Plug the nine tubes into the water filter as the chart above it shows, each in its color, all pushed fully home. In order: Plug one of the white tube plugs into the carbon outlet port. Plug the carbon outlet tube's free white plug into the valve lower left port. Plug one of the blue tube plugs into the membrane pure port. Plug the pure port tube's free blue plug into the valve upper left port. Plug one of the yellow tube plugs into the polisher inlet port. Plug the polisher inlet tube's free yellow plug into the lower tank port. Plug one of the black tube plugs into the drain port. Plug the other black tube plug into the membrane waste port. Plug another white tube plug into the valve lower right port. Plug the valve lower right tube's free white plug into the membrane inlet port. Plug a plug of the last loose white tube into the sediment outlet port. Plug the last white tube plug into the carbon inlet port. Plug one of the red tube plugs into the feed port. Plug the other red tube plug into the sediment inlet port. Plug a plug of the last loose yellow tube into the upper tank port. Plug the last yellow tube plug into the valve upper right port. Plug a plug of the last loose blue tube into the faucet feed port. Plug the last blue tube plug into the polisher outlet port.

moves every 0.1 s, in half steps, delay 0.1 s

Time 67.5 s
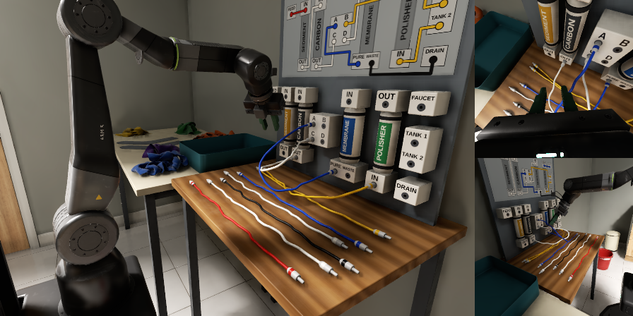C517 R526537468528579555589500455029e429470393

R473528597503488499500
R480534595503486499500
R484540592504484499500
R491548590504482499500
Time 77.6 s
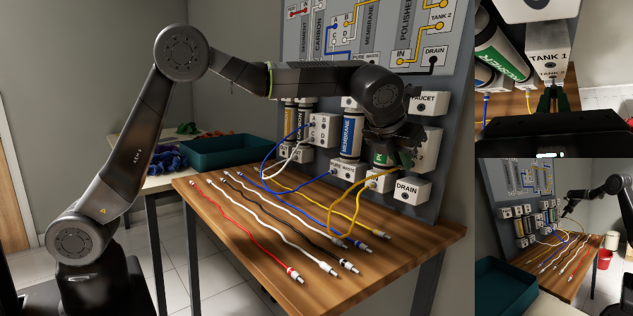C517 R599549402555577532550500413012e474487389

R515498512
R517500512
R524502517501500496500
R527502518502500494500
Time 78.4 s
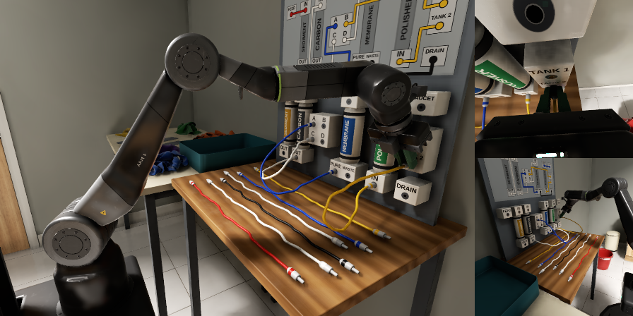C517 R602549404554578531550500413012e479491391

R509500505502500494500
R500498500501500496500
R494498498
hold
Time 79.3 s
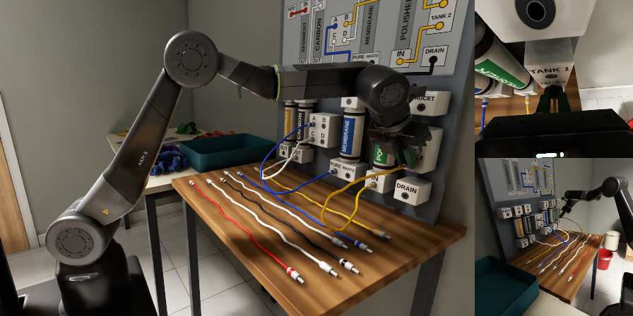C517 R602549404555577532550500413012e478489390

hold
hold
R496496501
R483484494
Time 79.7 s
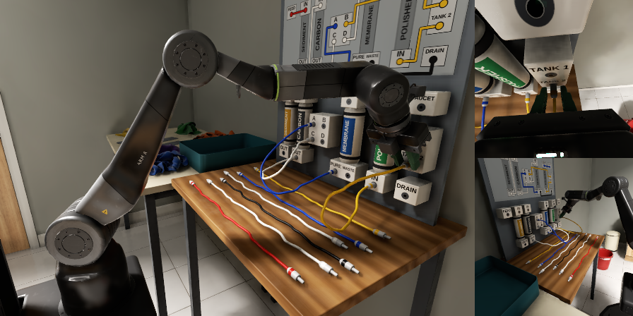C517 R602549404555577532550500413026e477489390

R470470483500504500500
R462450471500514500500
R457440465499526502508
R458448463499532502500
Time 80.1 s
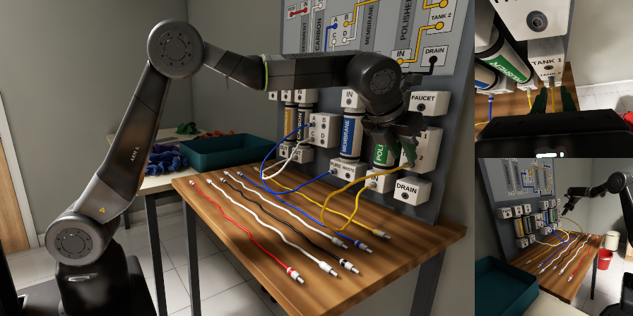C517 R595541399557578527543500410026e471485389

R462468463499534502500
R459492455500536500500
R451510446498538499500
R445526440498538499500
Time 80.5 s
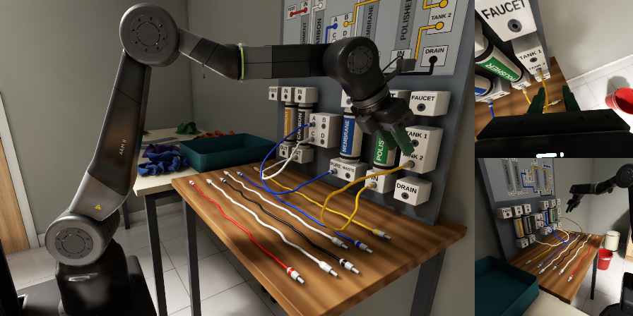C517 R587536389561578511518500402034e460479388

R442538438499536497500
R438546437499536497500
R436550436499536497500
R438556437501534498500
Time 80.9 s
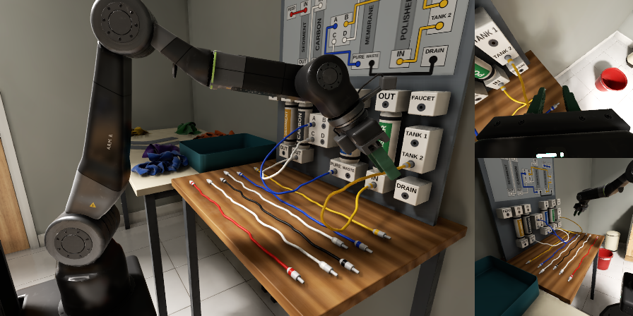C517 R574545375563577493490500401034e450474386

R438560437501534498500
R436564441498536499500
R439568452498534499500
R449576475501530498500
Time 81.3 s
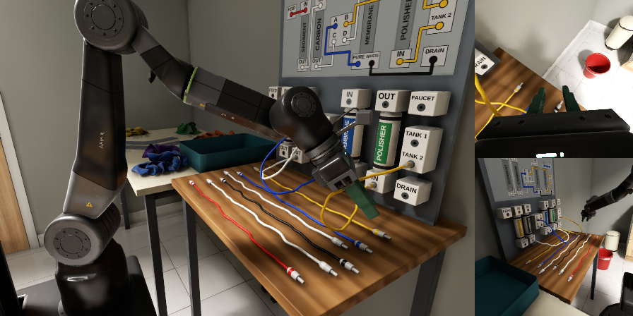C517 R560559362560576476464500407034e444473385

R462578499501526498500
R484558522500514500500
R501532532
R505514521502500501500
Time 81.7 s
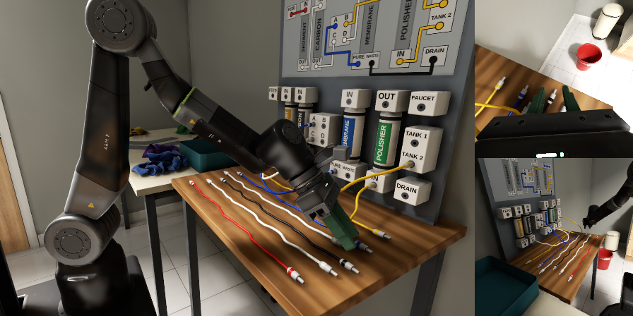C517 R554574363557576468451500413034e448474385

hold
hold
hold
R497498501
hold
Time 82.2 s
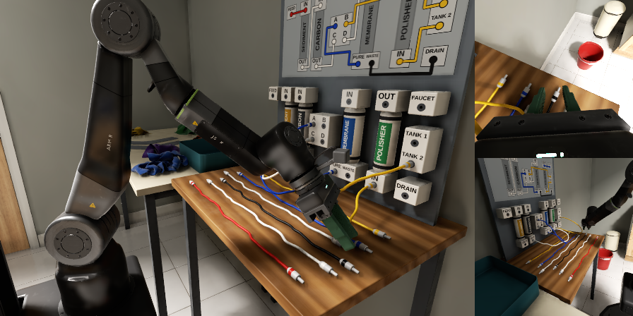C517 R555575364556577469451501413034e450475386

R499506502
R500520500500504500500
R498534499500506500500
R498544499500506500500
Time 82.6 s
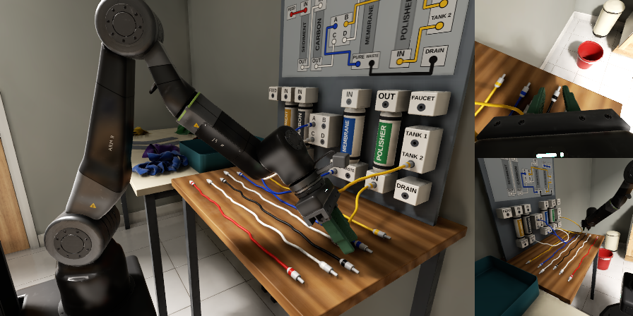C517 R555578364556577468449500414034e452475386

R498546499500504500500
R497538501500502500500
R497526501
R499512502
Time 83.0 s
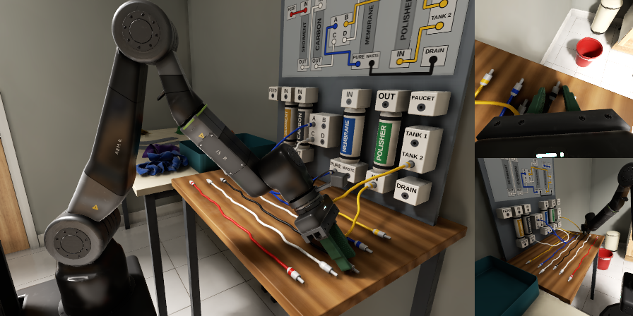C517 R555587364555577466447500415034e459478386

hold
hold
R498498499500500500466
R498500499
hold
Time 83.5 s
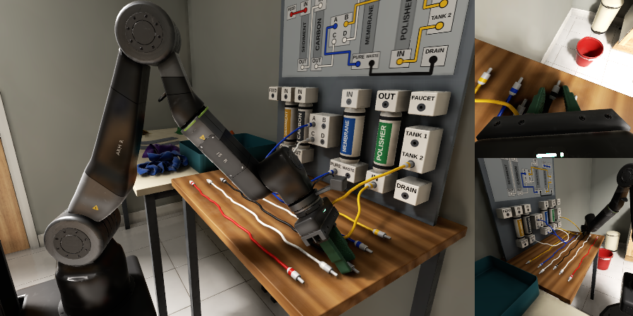C517 R555588364555577466447500415034e460478385

hold
hold
hold
hold
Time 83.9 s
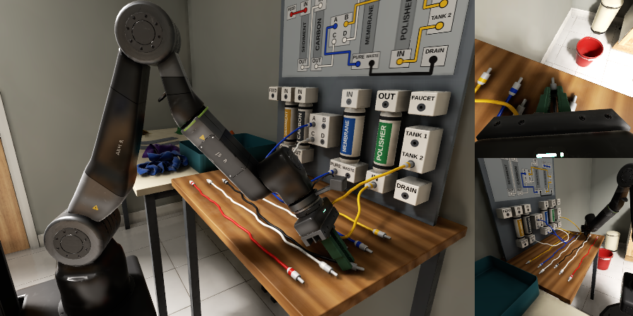C517 R555588364555577466447500415012e460478385

hold
R498480499
R497458497500502500500
R490436481501510503500
R481430465504516506500
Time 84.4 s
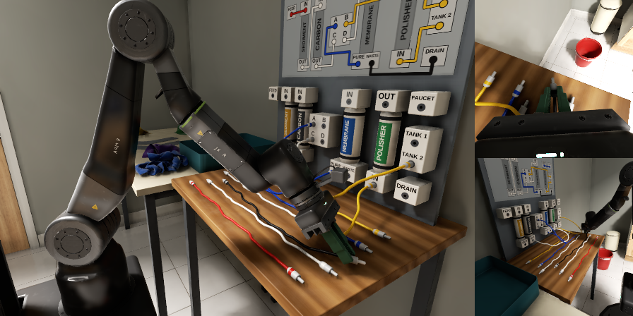C517 R555582363554577465446500416012e457477386

R472454449508524507500
R470484436509528510500
R489494436511522510500
R513490447509512510500
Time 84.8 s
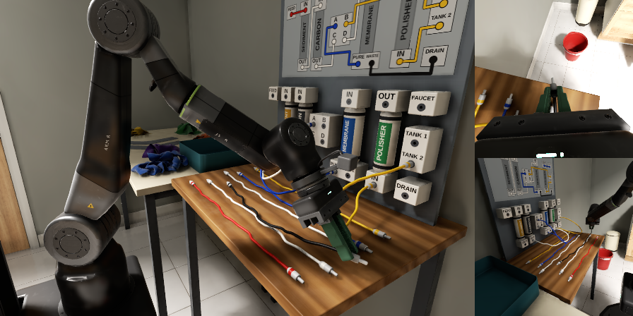C517 R549575351542582462432502427012e450474384

R542478479505492504500
R564468512501472498500
R570464530498464495500
R568464535498464493500
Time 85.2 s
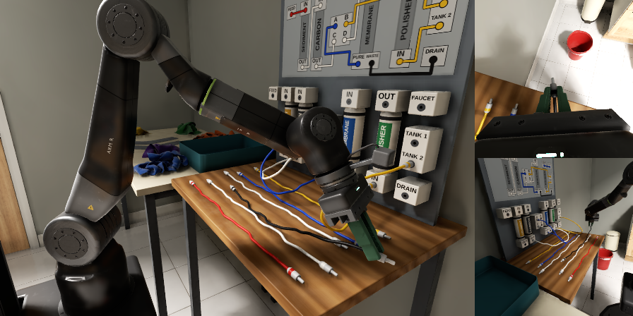C517 R560570349544585470440503420012e455476382

R565464538498466493500
R563466538496466492500
R562470540496464492500
R560470541498464493500
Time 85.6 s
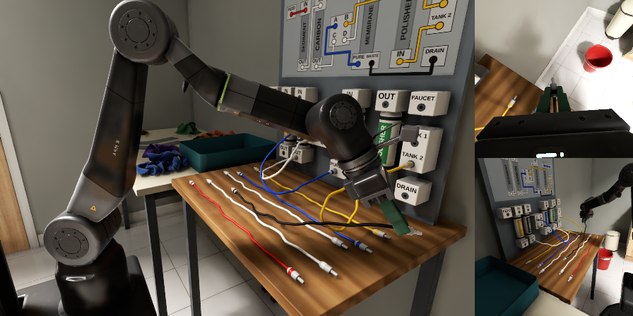C517 R575562357555581481464503407012e459478383

R555472541498464495500
R551472542498464495500
R546476542498464493500
R543480545498464493500
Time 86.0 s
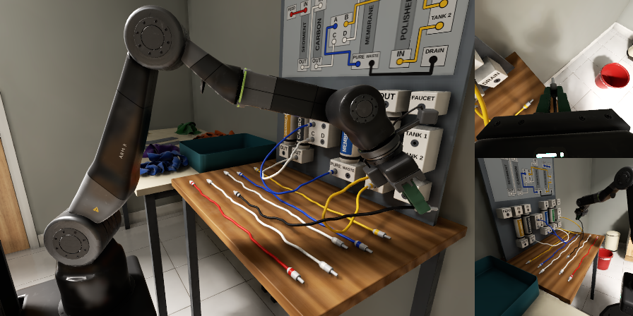C517 R588557366561579496490502400012e464481383

R534486546498466495500
R525492548498466495500
R512502549498464495500
R497516550499464497500
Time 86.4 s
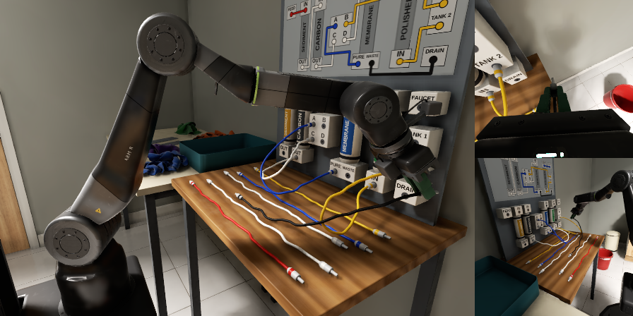C517 R595555377564576511517501401012e469483384

R474534554500464500500
R455548558499466502500
R464550564499470502500
R486548563499476504500
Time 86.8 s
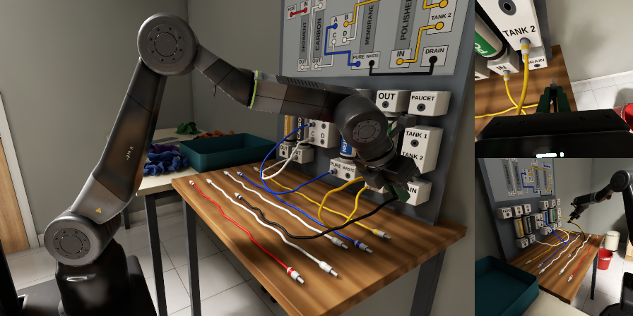C517 R589563389559576527542500409012e469483385

R518534551499486502500
R540512536
R540502525
R527498518
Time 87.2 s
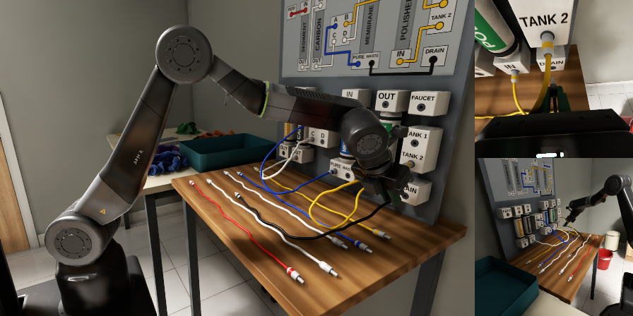C517 R594570400555577532550500414012e475487388

R514496509
hold
hold
hold
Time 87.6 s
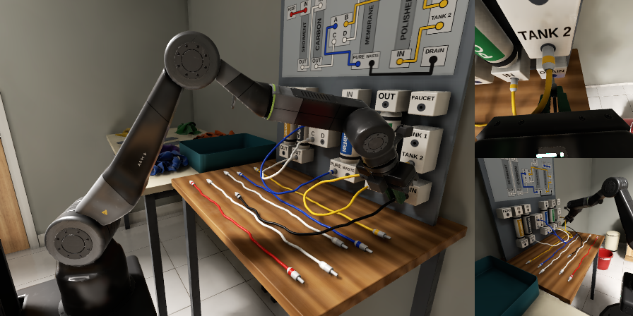C517 R597570401555577532550500413012e478490389

hold
hold
hold
hold
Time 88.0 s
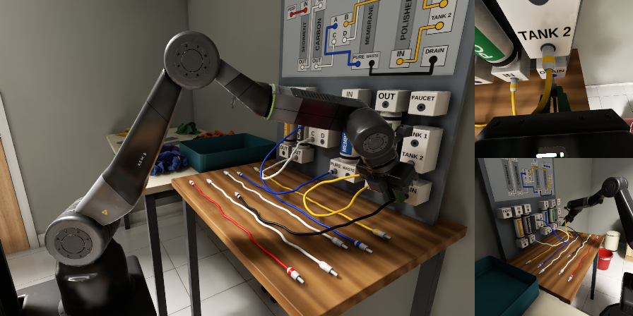C517 R597570401555577532550500413012e478489389

hold
R499498502
R505498504
R510498508
R516498510
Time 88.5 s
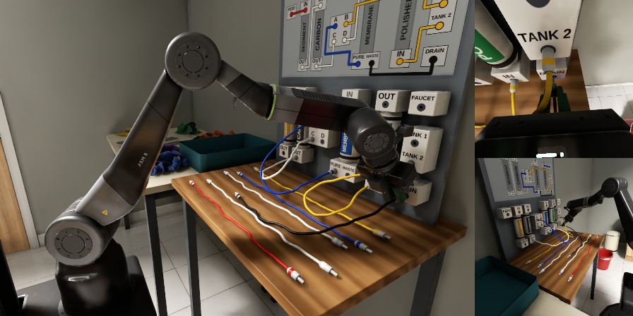C517 R598570402555577532550500413012e479490389

R516498510
R512498509
hold
hold
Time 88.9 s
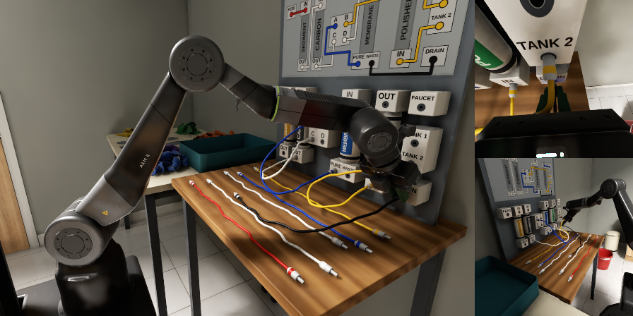C517 R600570403556577532550500413012e480491390

hold
R513498511
R524500517
R530500522503500499500
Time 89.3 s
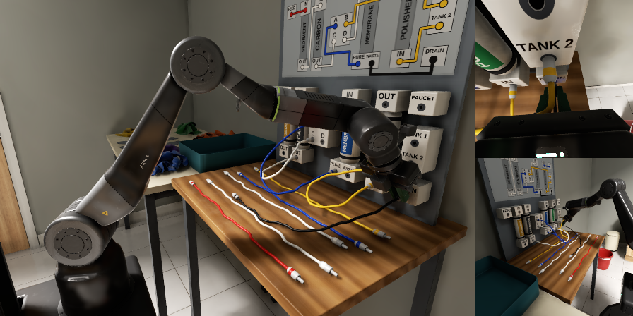C517 R601570403555577531550500413012e481492390

R534500523
R534502523
hold
R524500515
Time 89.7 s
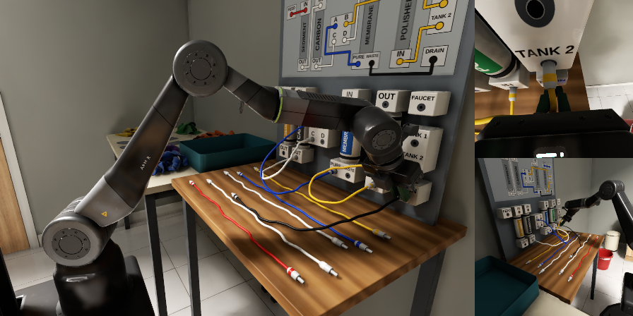C517 R602570404554578531550500413013e483493391

R512498507501500496500
R505498504
R499498502
R499498502
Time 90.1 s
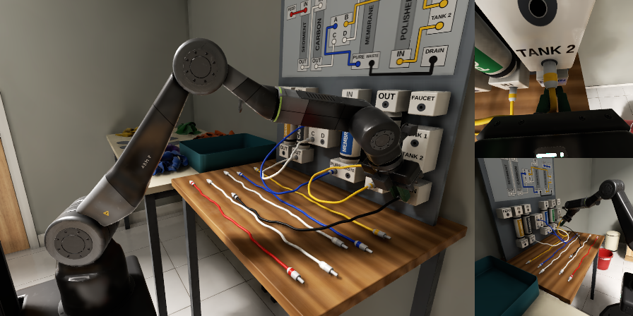C517 R602570404555577531550499413012e482492391

hold
hold
R497498501500500500500 B500500500
hold
hold
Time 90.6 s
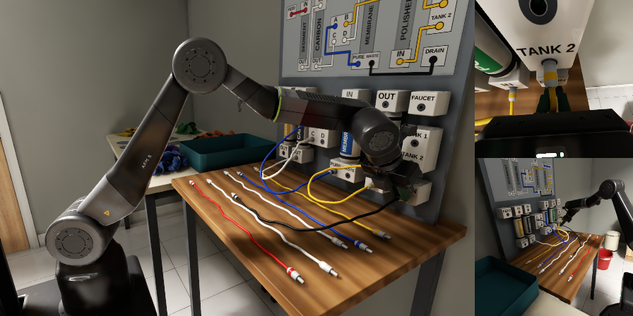C517 R602570404556577531550499413012e481492391

hold
R497498501500500500500
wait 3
R498498499500500500514
hold
hold
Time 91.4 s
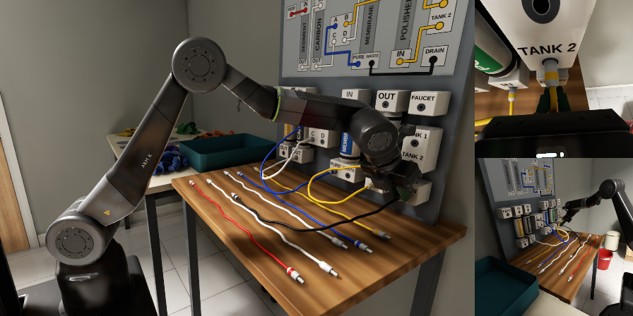C517 R601570404557577530549498413012e481492391

hold
R497498501
hold
R494496500501500503500
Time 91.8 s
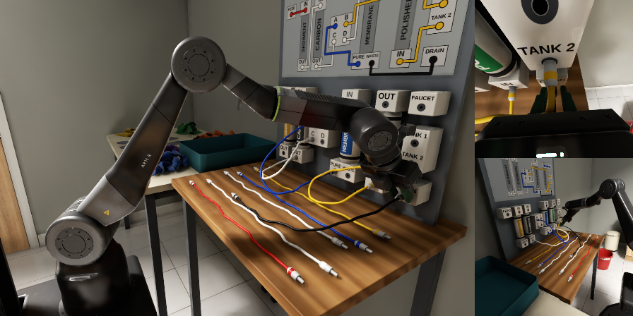C517 R601570403557577531549498413026e481491391

R484484492503500503500
R472472477501504503500
R464464453499516502500
R462460435501528503500
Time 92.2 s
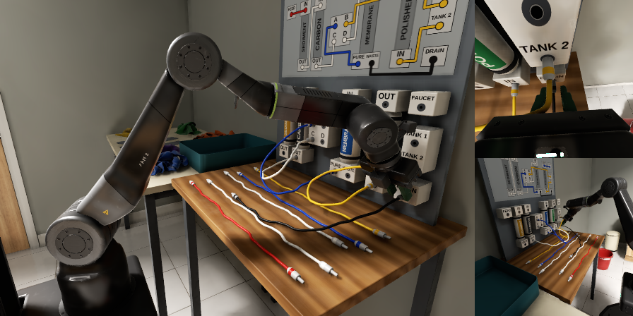C517 R598567401556577531548500412026e478489389

R470466430502534501500
R479476430500536500500
R480480431499538502500
R476480432501538503500
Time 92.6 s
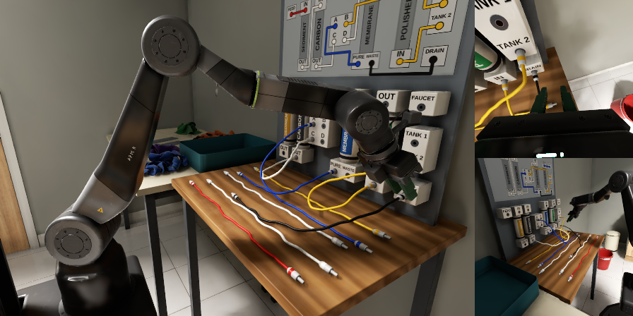C517 R592560386561578517526501403026e469483386

R471486434501538503500
R468490437501538503500
R464496442501538503500
R456502446501538504500
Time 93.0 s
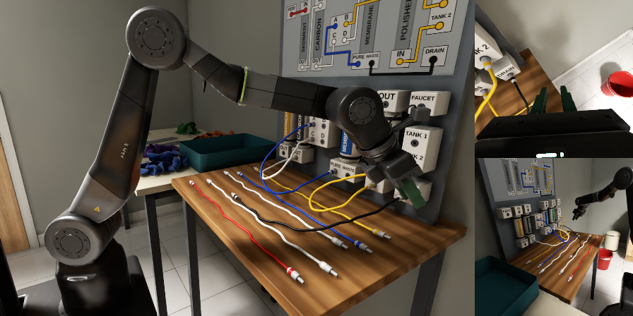C517 R587557371562579500497503400026e464480384

R450510450501538504500
R443514452502536505500
R431522456502534507500
R420524462502530507500
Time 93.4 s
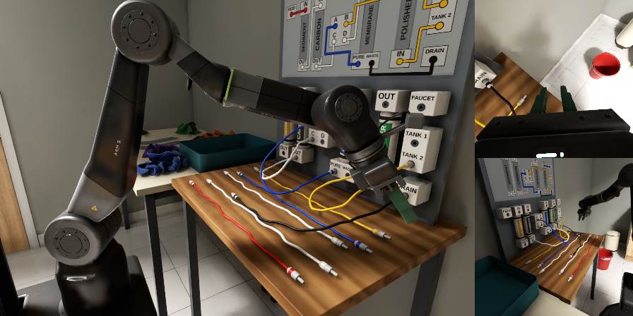C517 R576559359557581484469503405026e459478383

R411516482502510507500
R408506501500488506500
R422496514499474504500
R442490524499466502500
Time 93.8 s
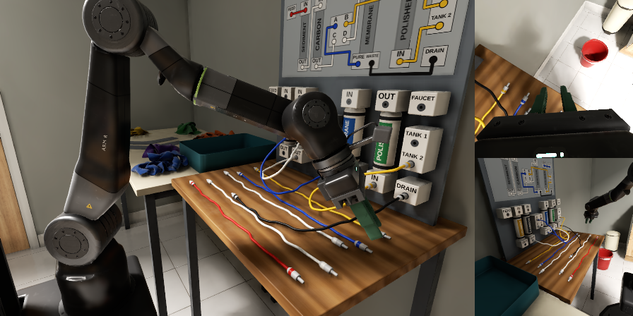C517 R558563355551584481461502408026e447473382

R456486528499462502500
R464486529499462502500
R466486530499462502500
R467484531499462502500
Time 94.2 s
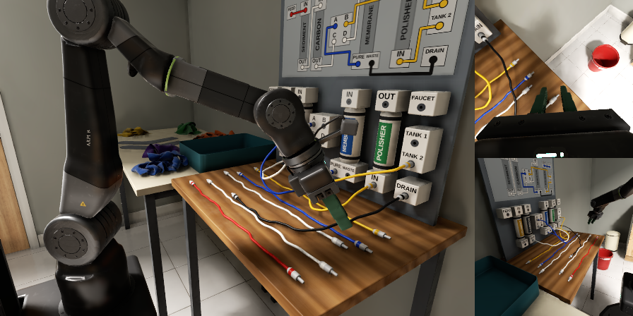C517 R547561360554584495488501401026e435470382

R467484531499462502500
R467486533500462500500
R467488533500464500500
R467490533500464500500
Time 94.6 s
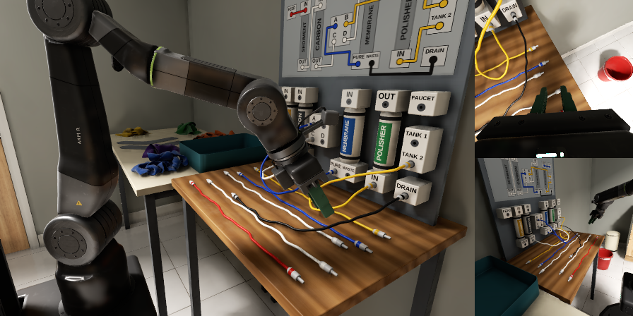C517 R540557367553584510517501401026e427469382

R466492534500462500500
R465494536500462500500
R465496538500462500500
R467498539501462498500
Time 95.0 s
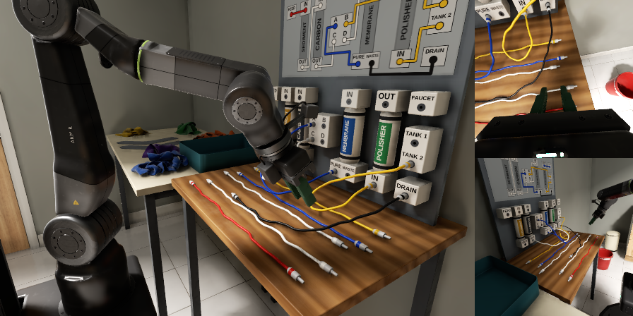C517 R533556374548584524544500410026e422469382

R466500541503462499500
R465502543503462499500
R466506545503462497500
R468510548503464497500
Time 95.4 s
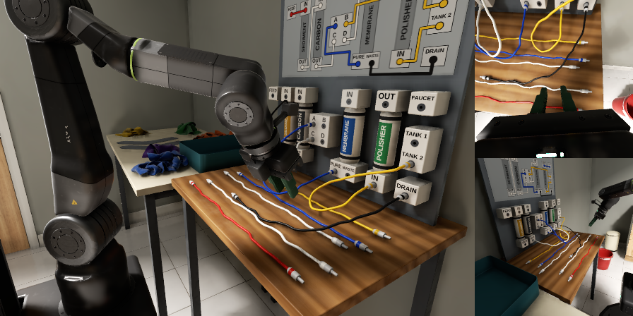C517 R525556383540583538568500427026e419468382

R468512552505464498500
R467514556505462498500
R468516559503462499500
R468518563503462499500
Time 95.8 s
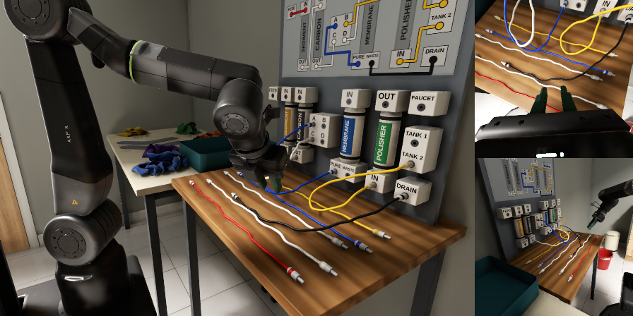C517 R518559395530581551586500449026e419468382

R471520568504462499500
R470520570504464499500
R469520572504464499500
R469520572503462499500
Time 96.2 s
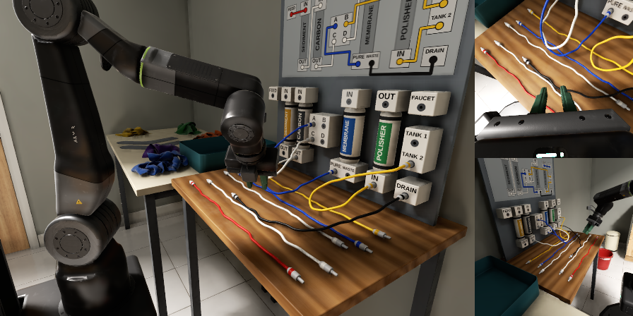C517 R511563409514580559597501475026e422469383

R473522575503462499500
R473522575504462499500
R472522577504464501500
R472522577502464501500
